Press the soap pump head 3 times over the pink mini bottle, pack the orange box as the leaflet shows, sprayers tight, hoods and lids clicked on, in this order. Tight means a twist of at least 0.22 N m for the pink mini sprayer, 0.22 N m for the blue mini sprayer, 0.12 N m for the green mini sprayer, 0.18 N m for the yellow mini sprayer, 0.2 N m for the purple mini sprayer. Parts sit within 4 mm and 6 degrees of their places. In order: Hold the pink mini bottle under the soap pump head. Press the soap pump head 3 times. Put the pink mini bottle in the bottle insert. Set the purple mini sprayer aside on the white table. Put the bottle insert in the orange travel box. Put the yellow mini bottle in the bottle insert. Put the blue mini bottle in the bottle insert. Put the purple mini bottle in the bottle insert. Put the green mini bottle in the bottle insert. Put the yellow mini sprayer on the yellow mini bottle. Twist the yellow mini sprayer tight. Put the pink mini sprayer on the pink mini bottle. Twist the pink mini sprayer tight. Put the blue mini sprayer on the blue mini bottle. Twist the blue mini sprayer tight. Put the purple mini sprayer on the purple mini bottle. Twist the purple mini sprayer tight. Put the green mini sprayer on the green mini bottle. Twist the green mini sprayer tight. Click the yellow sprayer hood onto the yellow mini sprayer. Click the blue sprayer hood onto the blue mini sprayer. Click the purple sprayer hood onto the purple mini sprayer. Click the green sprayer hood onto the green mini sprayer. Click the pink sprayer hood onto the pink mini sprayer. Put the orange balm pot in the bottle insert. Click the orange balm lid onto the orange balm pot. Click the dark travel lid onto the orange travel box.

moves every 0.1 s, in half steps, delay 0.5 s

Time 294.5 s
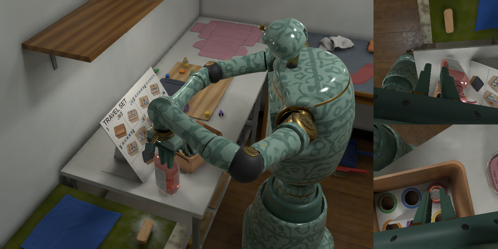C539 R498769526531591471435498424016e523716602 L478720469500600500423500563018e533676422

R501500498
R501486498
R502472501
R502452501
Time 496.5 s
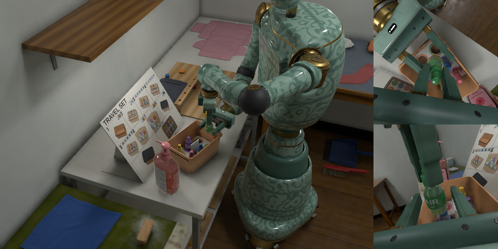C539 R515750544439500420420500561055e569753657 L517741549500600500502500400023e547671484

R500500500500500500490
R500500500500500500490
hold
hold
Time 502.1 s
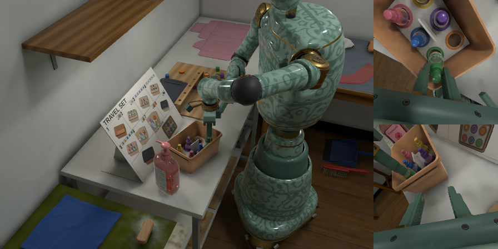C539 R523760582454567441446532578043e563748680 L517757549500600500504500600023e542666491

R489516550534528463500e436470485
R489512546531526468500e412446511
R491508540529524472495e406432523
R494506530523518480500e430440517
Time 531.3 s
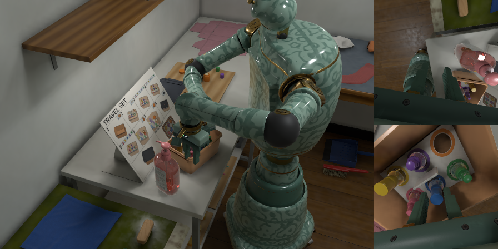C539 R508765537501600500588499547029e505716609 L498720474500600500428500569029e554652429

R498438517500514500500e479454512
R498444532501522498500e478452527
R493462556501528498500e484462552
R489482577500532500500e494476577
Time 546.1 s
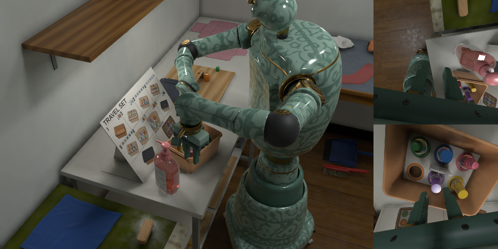C539 R496752550498600500482500402029e497698623 L498721474500600500428500569029e554652429

R514512605501492498503
R514514605503490499500
R512514604503490499500
R514514605501492498500
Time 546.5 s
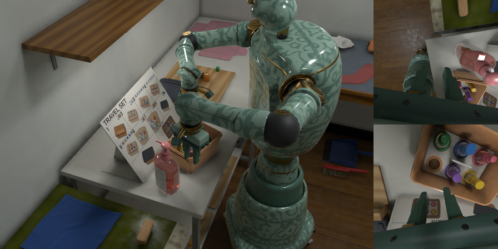C539 R498748563498600500487500401029e500697636 L498721474500600500428500569029e554652429

R514512605500492500500
R512512604502492501500
R513512602502492501500
R513512602501492498500
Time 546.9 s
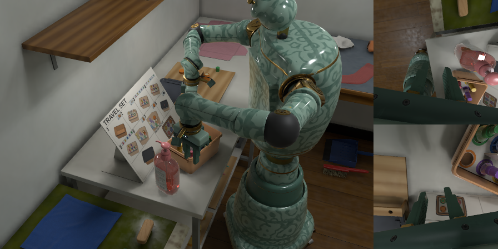C539 R501751588499600500495500400032e514698663 L498721474500600500428500569029e554652429

R512510604501492498500
R513512602500492500500
R515512601502492501500
R523512598502492501500
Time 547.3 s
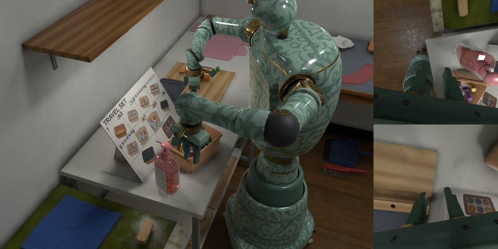C539 R503754608499600500500500400032e528695677 L498720474500600500428500569029e554652429

R531512597500492500500
R533512596500492500500
R539514594500492500500
R541514593500490500500
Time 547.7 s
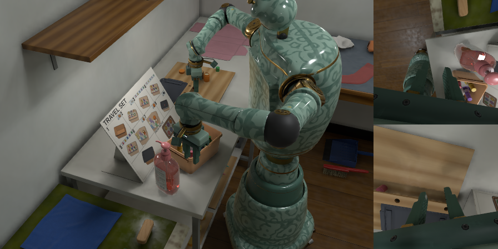C539 R506756631499600500506500400032e548686689 L498720474500600500428500569029e554652429

R540512595500490500503
R540514595500492500500e547470494
R539514593502492501500e543480494
R539514593502492501500e537484493
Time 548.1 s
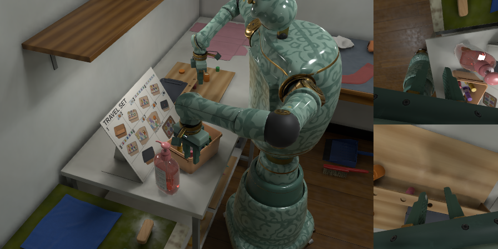C539 R512759653499600500512500401032e565673692 L498720474500600500428500569029e554652429

R540514595501492498500
R540514595501492498500
R541512593502492501500
R537512585502492501500
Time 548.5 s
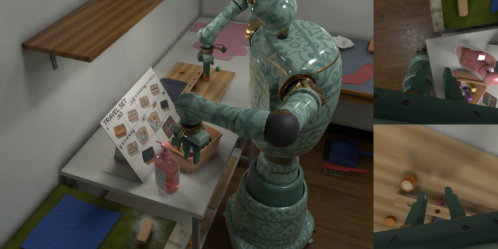C539 R521763673500600499519499402035e577664692 L498720474500600500428500569029e554652429

R530510570500492500500
R522506551
R514504531502498501500
R506502516502498501500
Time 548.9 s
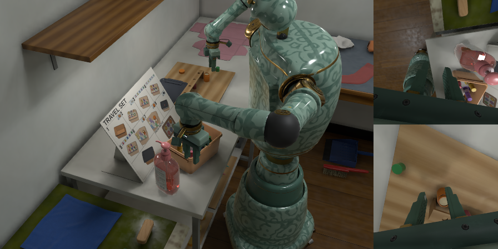C539 R530766694500600500525499403035e584661690 L498720474500600500428500569029e554652429

R504500506
hold
hold
R501504498
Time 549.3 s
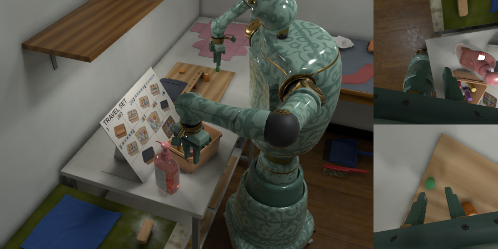C539 R537768709500600499530499405035e586662690 L498720474500600500428500569029e554652429

R501510498e501512503
R501518498e494512504
R500526500e487514505
R502532501
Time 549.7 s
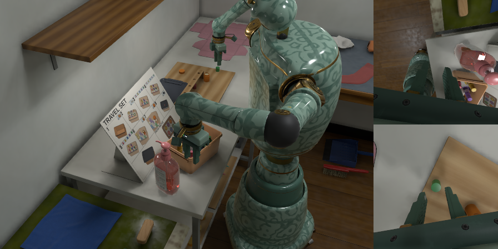C539 R538769711500600500531500405035e586663690 L498720474500600500428500569029e554652429

R500532500
R501526498
R502518501
R500512500
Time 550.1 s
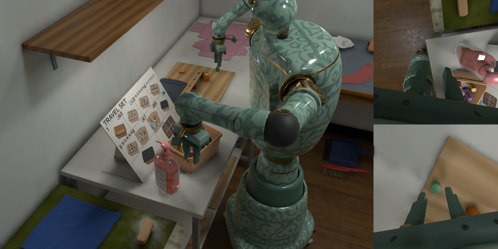C539 R538771711500600500531500405035e585664691 L498720474500600500428500569029e554652429

R500506500
R500502500
hold
hold
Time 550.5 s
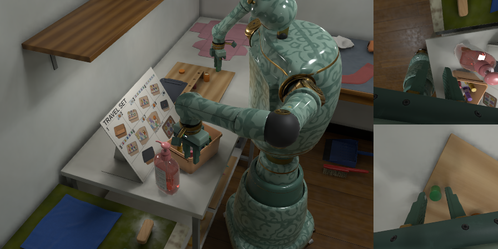C539 R538778711500600500531500405035e582667692 L498720474500600500428500569029e554652429

R503500499500500500465
hold
hold
R500498500
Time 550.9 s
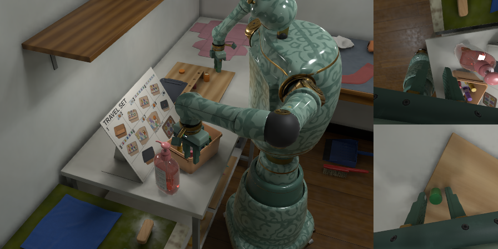C539 R538779711500600500531500405035e581668692 L498720474500600500428500569029e554652429

hold
hold
R500500500
hold
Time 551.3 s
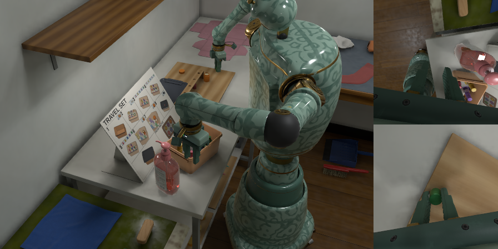C539 R539780711500600500531500405020e581668692 L498720474500600500428500569029e554652429

hold
R500488500
R500476500500498500500
R498462495500494500500
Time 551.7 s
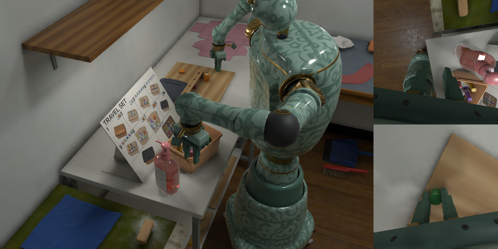C539 R538779711500600500531500405020e581668692 L498720474500600500428500569029e554652429

R491452487500488500500
R480450472500480500500
R466456457498474499500
R451468441498470499500e493500501
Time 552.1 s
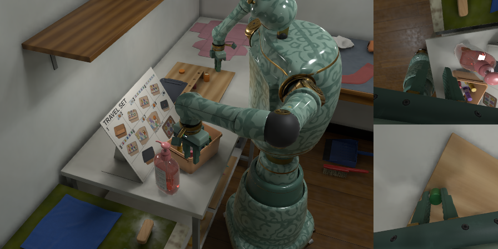C539 R538779711500600500531500405020e581668692 L498720474500600500428500569029e554652429

R444478428500466500500e482510505
R437484423500466500500e468514507
R437486420500466500500e461520508
R437486420500466500500e454526507
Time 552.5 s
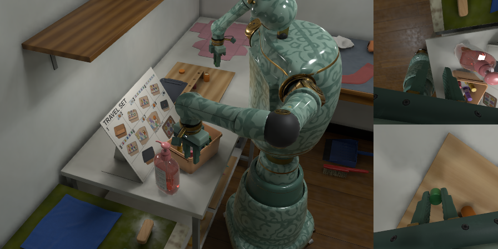C539 R536769708500600500539501408020e585663690 L498720474500600500428500569029e554652429

R437484420500466500500e453530506
R439486419500466500500
R442486418500466500500
R454486416498466499500
